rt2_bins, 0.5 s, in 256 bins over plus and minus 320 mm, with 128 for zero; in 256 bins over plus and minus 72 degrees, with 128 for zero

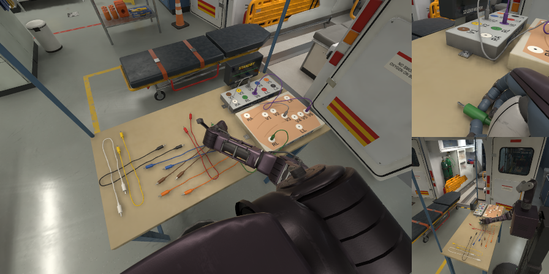R 508 -286 851, 56 9 -82, 16 -99 0, 4, tips 15 27 91, 15 51 92, 6 36 63, -8 34 56, -18 33 50. Base. Head -28 57. Camera 112 -35 1494, 48 -25 -84, -47 -88 0

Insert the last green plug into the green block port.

0 128 128 128 128 128 128 255 128 130 127 128 126 127 128 128 126 128 128 126 129 128 127 128 128 128 128 128
